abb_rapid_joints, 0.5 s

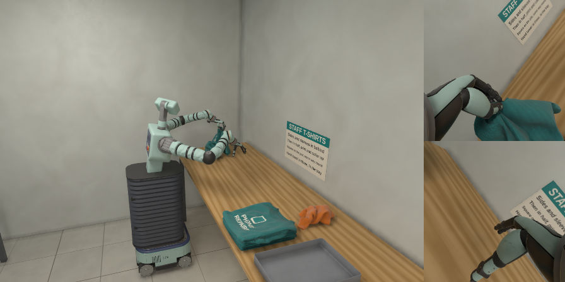R joints 70 61 -40 100 83 -87 63, 618 -221 182, 8 2 -100, 98 19 8, 81, tips 13 -11 103, 18 89 104, 4 89 106. L joints 80 66 -45 101 83 -78 63, 629 201 262, 25 -6 -97, -94 23 -25, 0, tips 13 -35 103, 18 -48 105, 3 -48 104. Torso joints 194. Base. Camera -184 -2130 960, 28 91 -31, 95 -30 -1
T_ROB_R: MoveAbsJ [69.6,61.5,-40.1,99.6,83.5,-87.1,63.5], vmax, fine, tool0;
T_ROB_R: g_MoveTo 80.6;
T_ROB_R: Set_thumb [12.8,-10.7,103.2];
T_ROB_R: Set_index [17.7,88.7,104.4];
T_ROB_R: Set_middle [3.6,89.3,105.6];
T_ROB_L: MoveAbsJ [79.9,66.5,-45.3,101.5,83.1,-78.5,62.9], vmax, fine, tool0;
T_ROB_L: g_MoveTo 0.2;
T_ROB_L: Set_thumb [13.2,-35.2,103.0];
T_ROB_L: Set_index [18.1,-47.9,105.4];
T_ROB_L: Set_middle [2.8,-48.1,104.3];
Set_torso [194.3];
Set_base [0.0,0.0,0.0];

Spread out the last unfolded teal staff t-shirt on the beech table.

T_ROB_R: Set_thumb [12.9,-10.9,103.2];
T_ROB_R: Set_index [18.4,89.3,104.6];
T_ROB_R: Set_middle [3.6,89.4,105.5];
T_ROB_L: g_MoveTo 0.0;
T_ROB_L: Set_thumb [15.6,-51.6,95.8];
T_ROB_L: Set_index [17.0,-34.6,99.9];
T_ROB_L: Set_middle [3.4,-42.4,101.5];
Set_base [0.0,0.2,0.0];
